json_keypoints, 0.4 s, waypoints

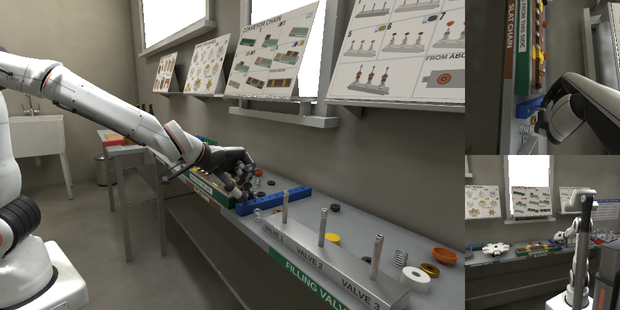R 580 -337 57, 37 -61 -71, 90 43 9, 0, tips 24 51 154, 26 79 156, 9 62 91, -14 58 82, -31 58 74. Base. Camera 22 -755 364, 73 64 -25, 66 -75 1
{"arm": {"points": [535.8, -264.6, 142.2, 570.7, -341.7, 56.5, 588.7, -333.0, 58.4], "thumb": [24.2, 51.4, 153.8], "index": [26.0, 79.0, 156.1], "middle": [9.4, 62.1, 91.5], "ring": [-14.2, 58.0, 81.8], "little": [-30.6, 58.2, 73.8]}, "base": [0.0, 0.0, 0.000]}

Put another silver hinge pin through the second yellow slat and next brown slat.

{"arm": {"points": [540.8, -259.6, 175.5, 567.2, -335.1, 85.4, 586.3, -327.8, 87.2], "thumb": [25.1, 58.0, 151.1], "index": [27.1, 72.6, 152.8], "middle": [9.4, 64.3, 88.9], "ring": [-14.4, 59.3, 80.2], "little": [-30.7, 59.4, 72.4]}, "base": [0.0, -0.1, 0.000]}
